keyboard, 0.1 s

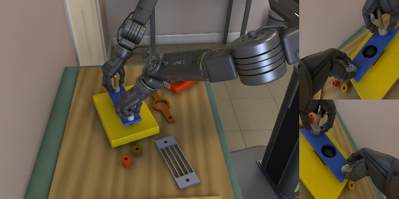R -137 667 822, 0 100 0, -80 0 -60, 20, tips 12 22 105, 20 54 106, 5 54 105, -8 36 47, -18 35 42. L -79 666 683, 0 100 0, 99 0 14, 20, tips 12 -24 105, 20 -57 105, 5 -55 106, -8 -35 47, -18 -35 43. Base. Camera 757, -2 66 75, 100 3 0

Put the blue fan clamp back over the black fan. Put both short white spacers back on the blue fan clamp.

R> z9 thumb 0 -5 0 index 0 6 0 middle 0 3 0 little 0 -1 1 L> z8 thumb 0 5 0 index 0 -3 0 middle 0 -5 0 ring 0 0 1 little 0 0 1
